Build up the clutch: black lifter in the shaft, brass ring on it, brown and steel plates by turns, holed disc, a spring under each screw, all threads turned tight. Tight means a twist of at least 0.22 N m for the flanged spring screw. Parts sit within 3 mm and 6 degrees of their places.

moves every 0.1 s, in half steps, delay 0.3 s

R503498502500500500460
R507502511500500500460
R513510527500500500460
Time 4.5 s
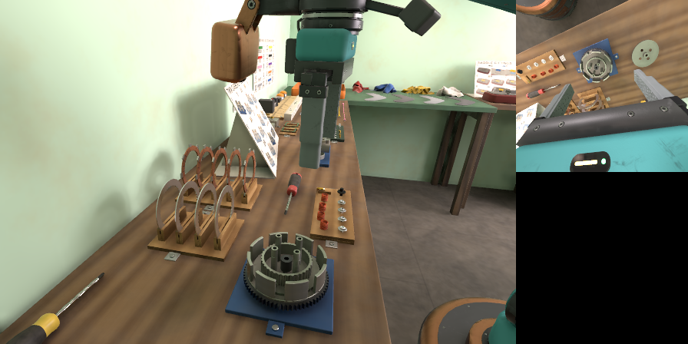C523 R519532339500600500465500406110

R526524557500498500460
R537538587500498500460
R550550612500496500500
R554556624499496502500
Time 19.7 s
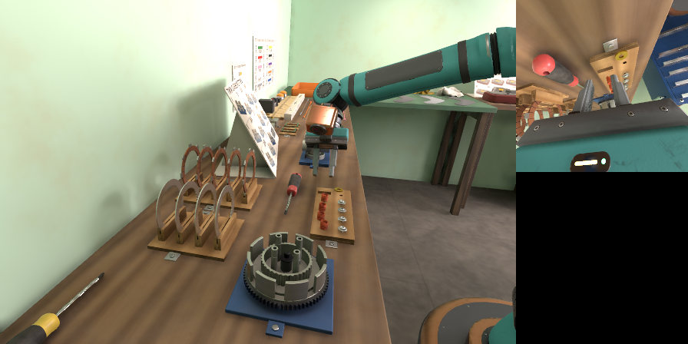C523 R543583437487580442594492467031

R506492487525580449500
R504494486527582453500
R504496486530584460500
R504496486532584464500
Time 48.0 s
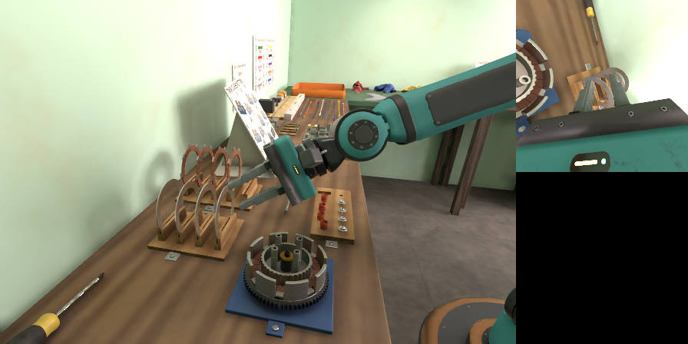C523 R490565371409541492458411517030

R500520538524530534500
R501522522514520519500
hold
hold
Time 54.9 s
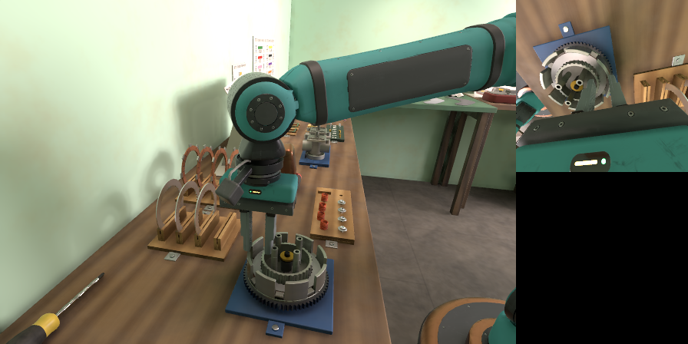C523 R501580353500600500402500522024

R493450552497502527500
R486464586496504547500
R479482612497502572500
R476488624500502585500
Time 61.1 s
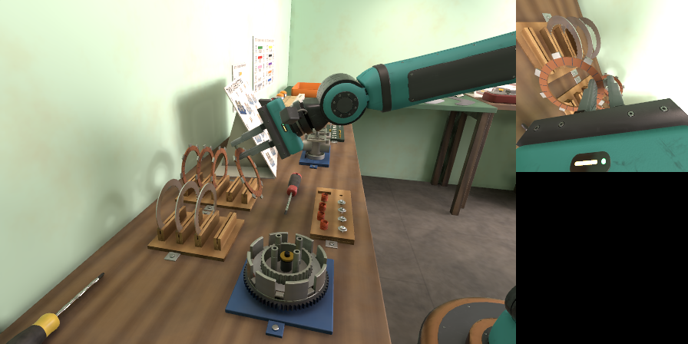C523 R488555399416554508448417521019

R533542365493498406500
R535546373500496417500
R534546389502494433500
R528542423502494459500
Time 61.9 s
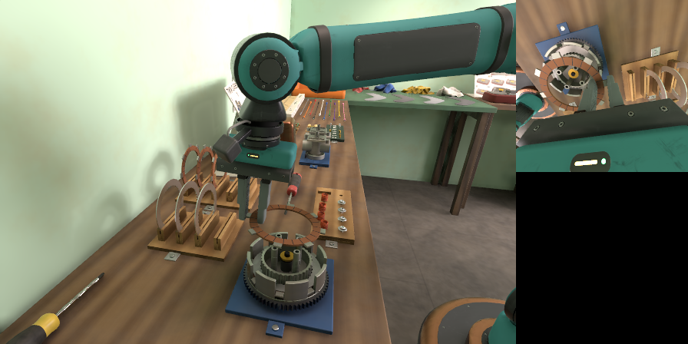C523 R499569355497600500403497523019

R502498501
hold
hold
hold
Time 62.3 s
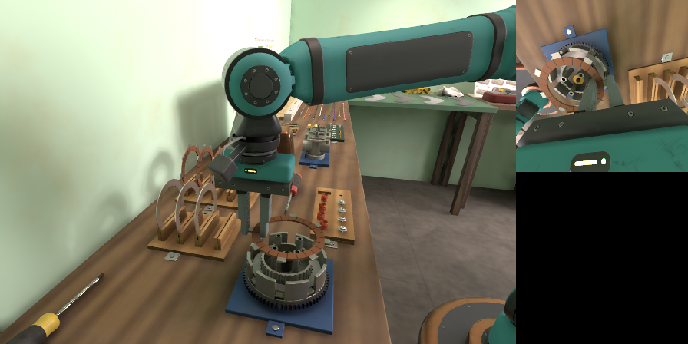C523 R499572353500600500403501523019

hold
R503498502
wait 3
R503502502
R503510502
R503522502500498500500
R502530501
R502532501
R502528501
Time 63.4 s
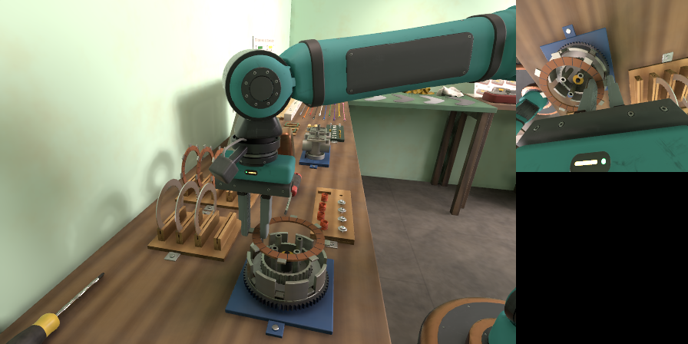C523 R500573353500600500403501523019

R503516502
hold
hold
hold
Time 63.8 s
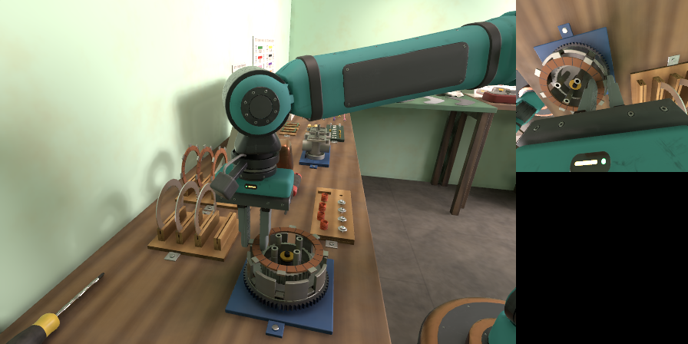C523 R500579353501600500402501522019

R503498499498500499511
hold
hold
R502496501
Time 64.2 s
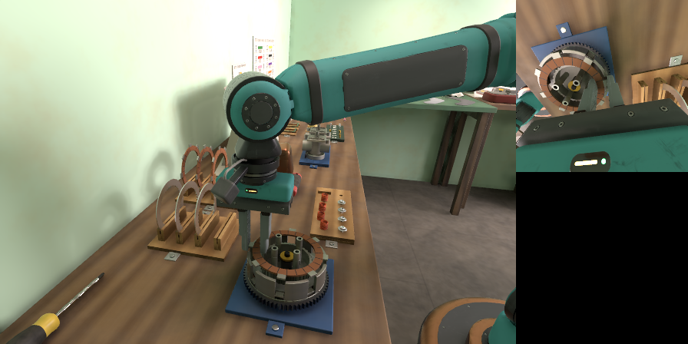C523 R500580353501600500402501522019

hold
hold
hold
R502480501
R502462501
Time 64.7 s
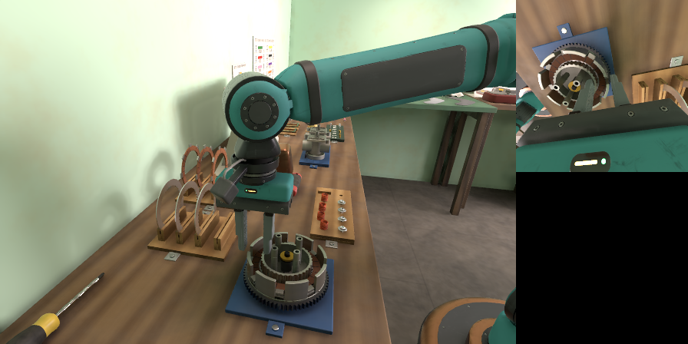C523 R500580353501600499402501522030

R500444504500498504500
R495440511496498514500
R484450521489494533500
R474464531482492555500
R465476540481490575500
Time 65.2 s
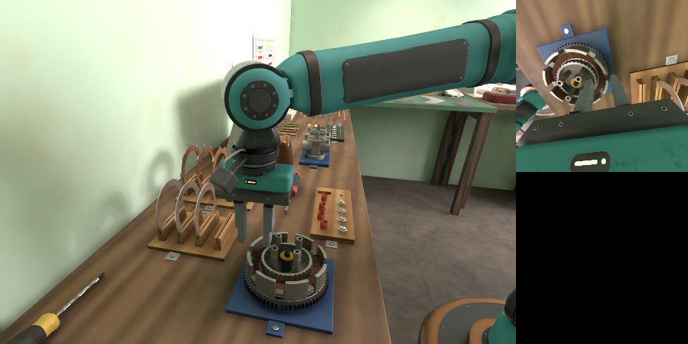C523 R499575353501600499402501522030

R460480545482490588500
R456482550489494597500
R458482552494498596500
R467484548502504584500
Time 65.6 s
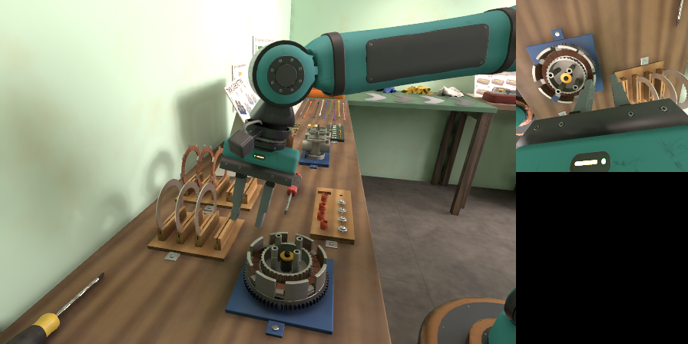C523 R495569358474596490405476518030

R476486542505508567500
R480488535508510555500
R480488532510510551500
R479490541516518557500
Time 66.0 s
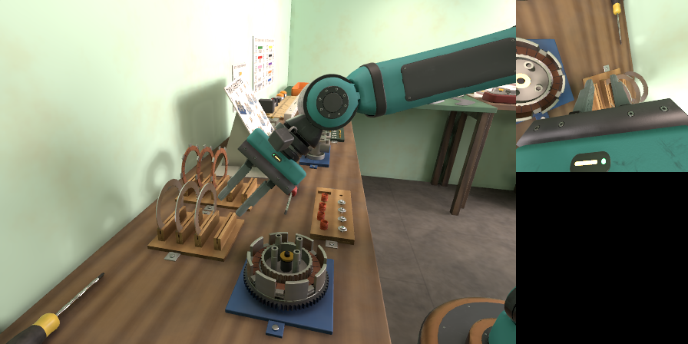C523 R487566366429568484430431518030

R476490553522526566500
R477496559528534568500
R480504561534538562500
R487516551531536545500
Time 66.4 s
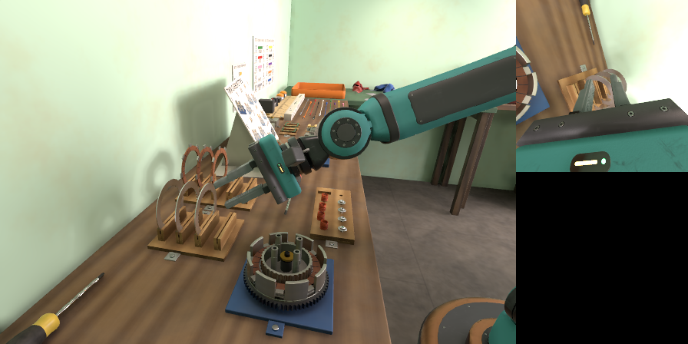C523 R483564372410542492457411517030

R494524536521526527500
R498520518510514514500
R501510510
hold
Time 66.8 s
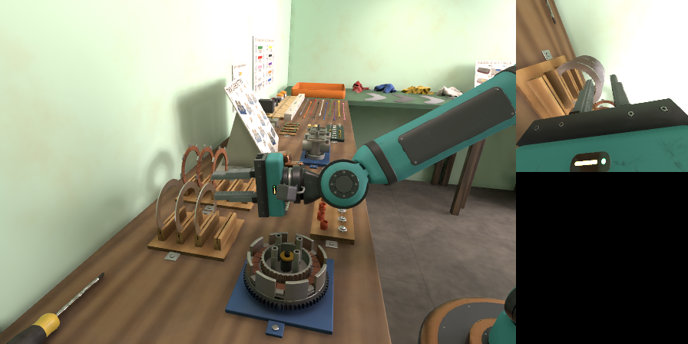C523 R479565382402506516494400504030

hold
hold
R494498501
R487500501
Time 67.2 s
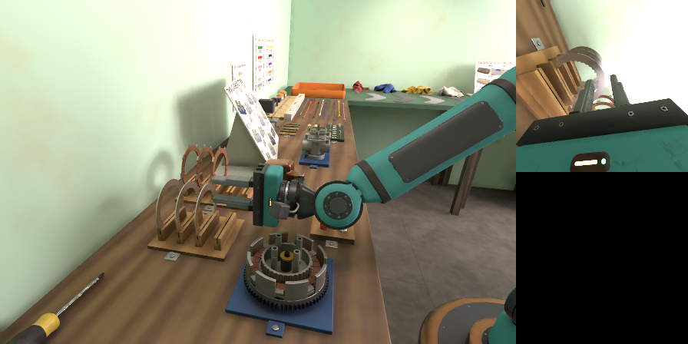C523 R479568384403500522500400500030

R479500503
R478498505
R480496506
R485498505
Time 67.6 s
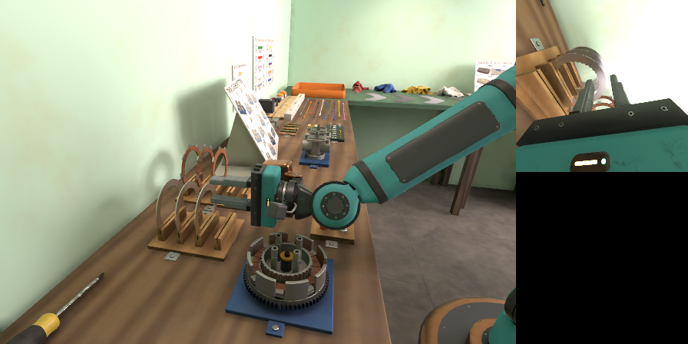C523 R477569384403500522500400500030

R491498504
R497496501500500500500
hold
hold
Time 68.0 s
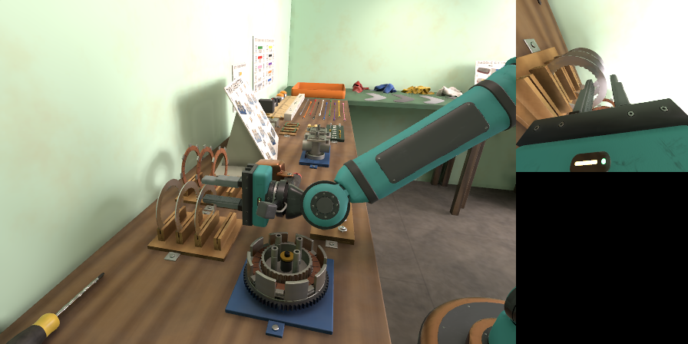C523 R473569385403500522500400500030

hold
R502496501500500500470
hold
hold
hold
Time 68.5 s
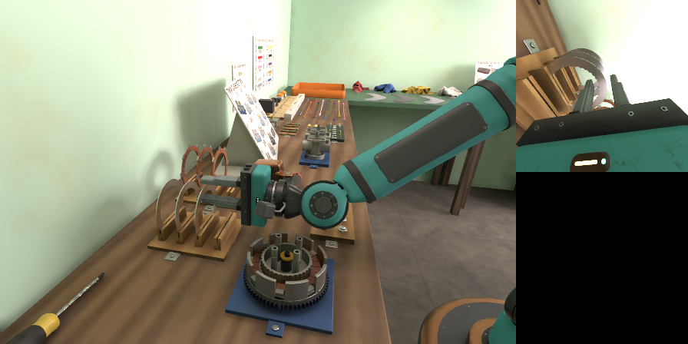C523 R473569385403500522500400500030

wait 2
R503480502
R503460502
R504432500497498501500
R508418495495494497500
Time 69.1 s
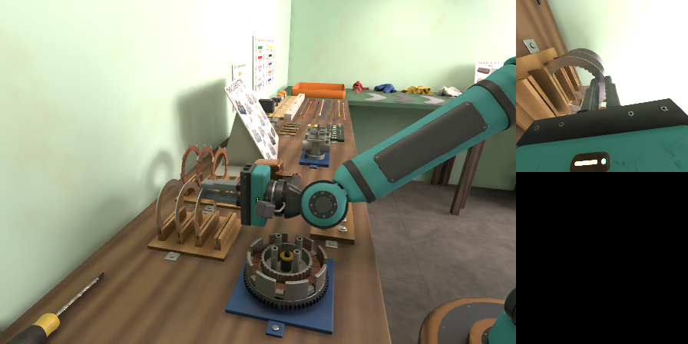C523 R473569385403500522500400500012

R517416480484480485500
R532422461473464468500
R542448448467460448500
R547474444468462435500
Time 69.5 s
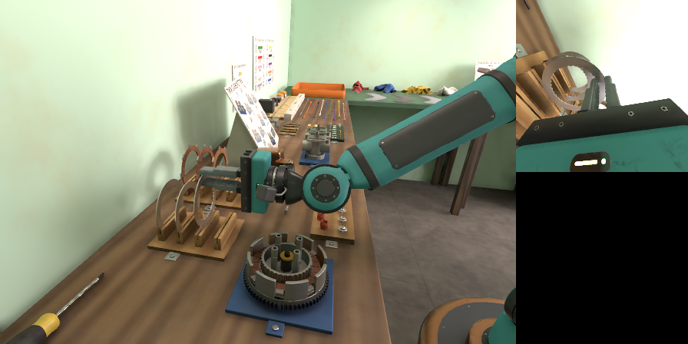C523 R473560385402501521499400501012

R546498442472468428500
R544510445479478428500
R543516451487486428500
R546524449494492420500
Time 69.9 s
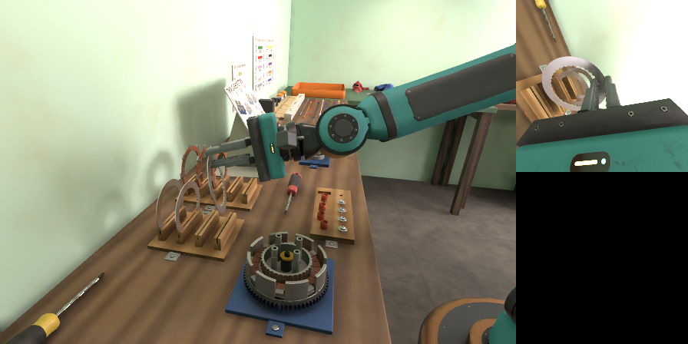C523 R479550377404527498473405516012

R551532442497496411500
R557540436504502403500
R558550438513506401500
R559562445519510406500
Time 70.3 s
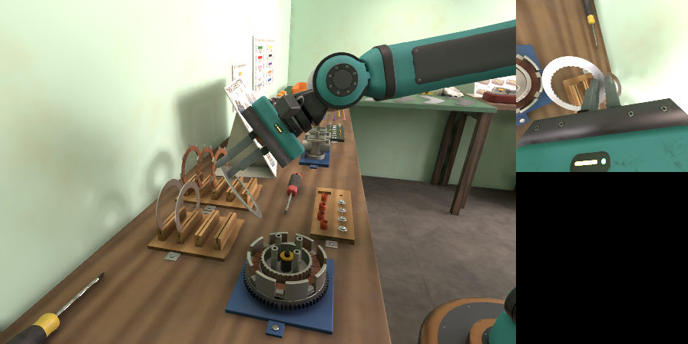C523 R486553368425564484434428519012

R555572454523512415500
R541568469518508438500
R525556483512504463500
R512536496506502483500
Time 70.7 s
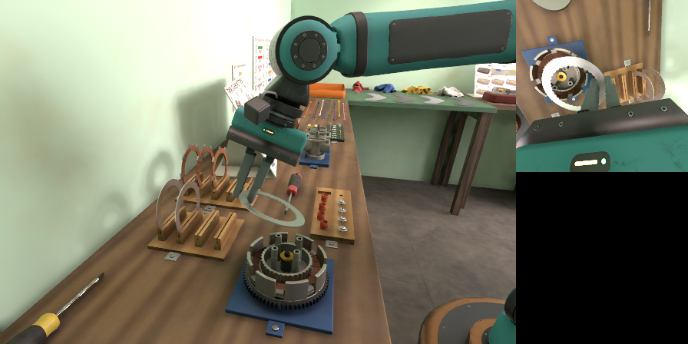C523 R496561357471595490406474519012

hold
hold
hold
R502504501
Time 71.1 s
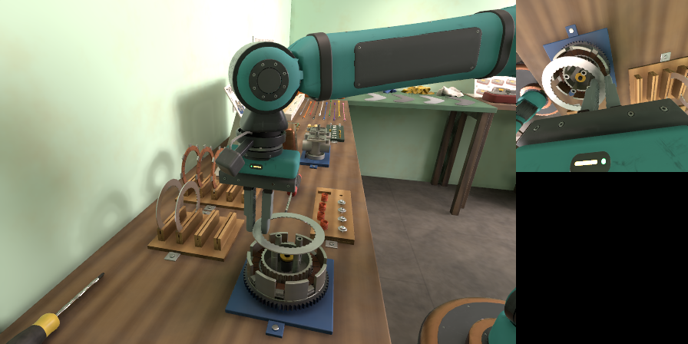C523 R501571353499600500402499522012

R502512501
R502524501
R502532501
R502534501
